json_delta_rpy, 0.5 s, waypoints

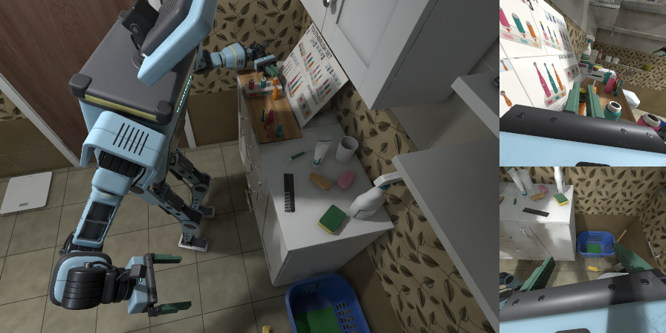R 240 -516 254, 75 26 -61, 47 -86 21, 110. L 411 504 99, 57 -82 3, -82 -57 -1, 13. Base. Camera 416 -622 974, -6 54 -84, 99 13 1

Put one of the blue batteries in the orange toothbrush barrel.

{"right": {"position": {"x": 0.2, "y": 0.3, "z": 0.1}}, "left": {"position": {"x": -0.1, "y": 0.2, "z": -1.1}, "grip": 0.26}, "base": {"forward": -0.1, "left": 0.1, "turn_left": 0.0}}
